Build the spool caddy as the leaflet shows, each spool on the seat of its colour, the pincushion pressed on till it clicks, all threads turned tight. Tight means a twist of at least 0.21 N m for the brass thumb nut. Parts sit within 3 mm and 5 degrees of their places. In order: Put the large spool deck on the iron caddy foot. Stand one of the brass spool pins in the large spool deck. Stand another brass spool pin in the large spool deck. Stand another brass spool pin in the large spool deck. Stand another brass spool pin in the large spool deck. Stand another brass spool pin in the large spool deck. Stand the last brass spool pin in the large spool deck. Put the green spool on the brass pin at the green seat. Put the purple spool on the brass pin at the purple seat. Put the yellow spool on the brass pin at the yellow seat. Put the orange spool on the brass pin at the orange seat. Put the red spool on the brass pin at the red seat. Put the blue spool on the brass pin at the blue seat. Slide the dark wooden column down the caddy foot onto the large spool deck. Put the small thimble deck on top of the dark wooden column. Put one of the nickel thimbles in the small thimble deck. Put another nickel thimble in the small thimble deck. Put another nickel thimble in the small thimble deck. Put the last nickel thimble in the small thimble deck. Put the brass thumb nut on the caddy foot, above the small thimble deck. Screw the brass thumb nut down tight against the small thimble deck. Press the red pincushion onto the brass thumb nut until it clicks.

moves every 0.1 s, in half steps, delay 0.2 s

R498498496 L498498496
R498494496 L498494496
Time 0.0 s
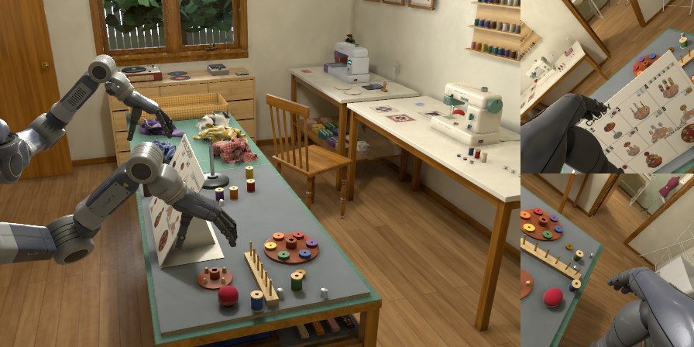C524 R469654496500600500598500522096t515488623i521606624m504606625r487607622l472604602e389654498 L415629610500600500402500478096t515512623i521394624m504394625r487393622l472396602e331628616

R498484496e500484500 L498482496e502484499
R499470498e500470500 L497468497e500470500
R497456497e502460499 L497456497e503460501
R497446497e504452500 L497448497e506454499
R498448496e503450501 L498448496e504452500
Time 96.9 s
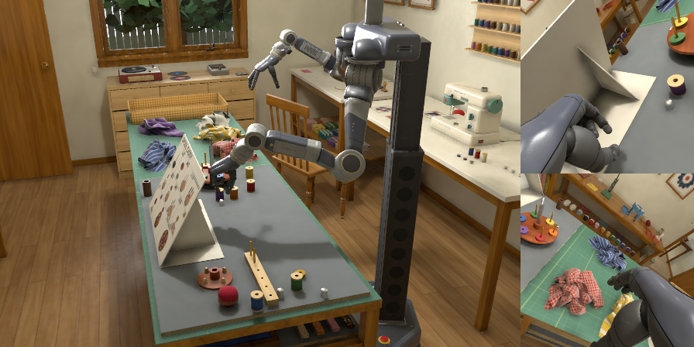C524 R502638800500600500402500479096t515488623i521606624m504606625r487607622l472604602e591625825 L470685621496600501597504476008t515470624i515437625m506457574r490460566l479461559e571656608

L548508379499500498500
L549510376499500498500
L547510377499500498500e522476470
L548510379e516472467
L548512379499500498500e507470468
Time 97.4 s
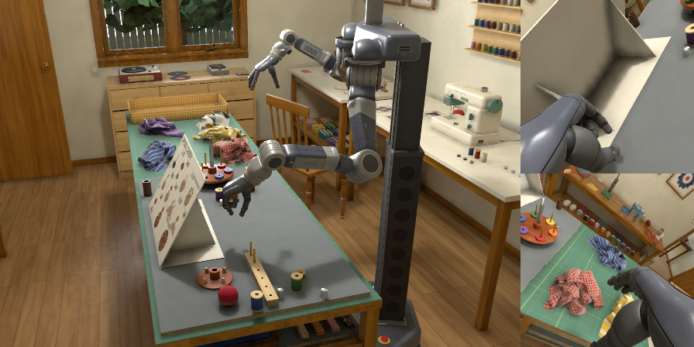C524 R502637800500600500402500479096t515488623i521606624m504606625r487607622l472604602e591625825 L483688588498600501597502476008t515470624i515437625m506457574r490460566l479461559e579653603

L548512384e498470468
L540510400499500498500e494470472
L530508425e492476477
L517504461e494486487
L507500490
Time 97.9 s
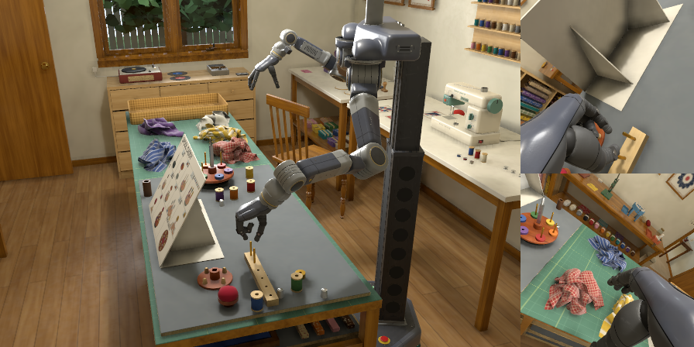C524 R502637799500600500402500479096t515488623i521606624m504606625r487607622l472604602e591625825 L494691559500600501597501476008t515470624i515437625m506457574r490460566l479461559e579645595

hold
L501498502
L503502501
L502514499
L502526499
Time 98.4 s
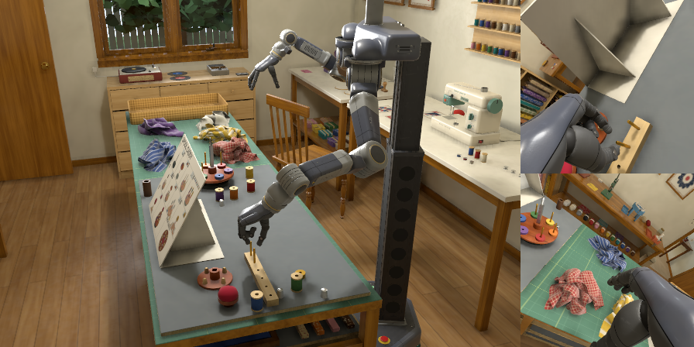C524 R502637799500600500402500479096t515488623i521606624m504606625r487607622l472604602e591625825 L494691557500600500597500476008t515470624i515437625m506457574r490460566l479461559e579645595

L502530499
L502528499
L503516501
hold
hold
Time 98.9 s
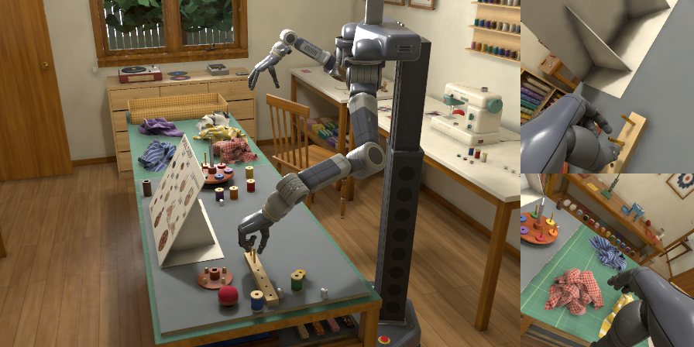C524 R502637799500600500402500479096t515488623i521606624m504606625r487607622l472604602e591625825 L494698557500600500597500476008t515470624i515437625m506457574r490460566l479461559e578646596

hold
hold
L501498502
L500498504
hold
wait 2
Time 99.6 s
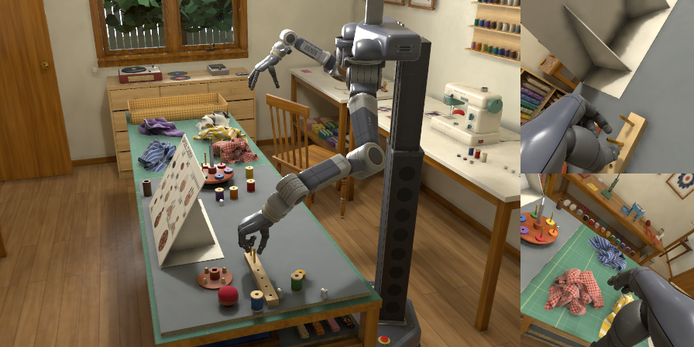C524 R502637799500600500402500479096t515488623i521606624m504606625r487607622l472604602e591625825 L494698558500600500597500476008t515470624i515437625m506457574r490460566l479461559e578646596

Lt500495500i500504500
hold
Lt500495500i501505500
Lt500496500i501505500
Lt500496500i501505500
Lt500496500i500505500
Lt500496500i500505500
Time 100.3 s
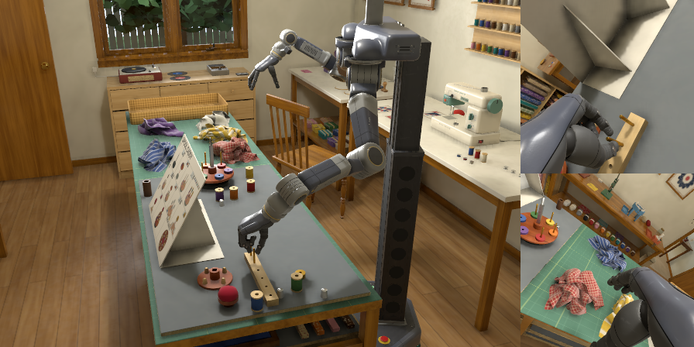C524 R502637799500600500402500479096t515488623i521606624m504606625r487607622l472604602e591625825 L494698558500600500597500476000t515464624i516442626m506457574r490460566l479461559e578646596

Lt500498499i500502499
Lt500497498i500503498m500500498r500500498l500500499
Lt500494498i501506498m500500497r500500497l500500498
L502490499
L503470501m500500497r500499498l500499498
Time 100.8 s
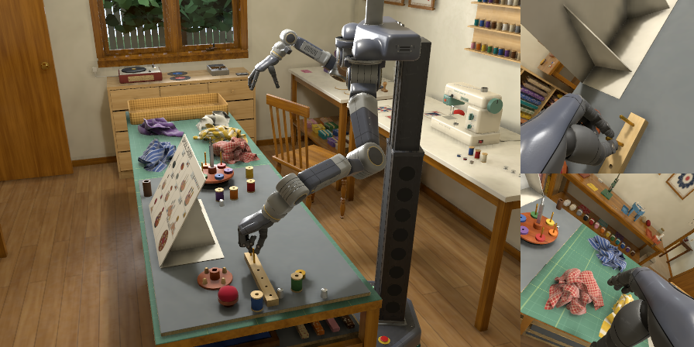C524 R502637799500600500402500479096t515488623i521606624m504606625r487607622l472604602e591625825 L494698557500600500597500476000t515462624i516445625m506456573r490460565l479461559e578646596

L498460501
L487466501
L477476508500502500500
L470482516
L465486529500504500500
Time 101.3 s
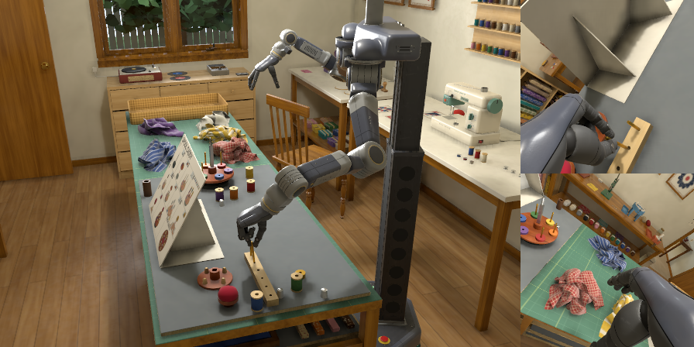C524 R502637799500600500402500479096t515488623i521606624m504606625r487607622l472604602e591625825 L492691558500600500597500476000t515462624i516446626m506456570r490459563l479460556e577644594

L462488546500504500500e485498500
L456486568500506500500e486502504
L449484591500508500500e481508511
L446484608500508500500e476512515
L449484615500508500500e475512518
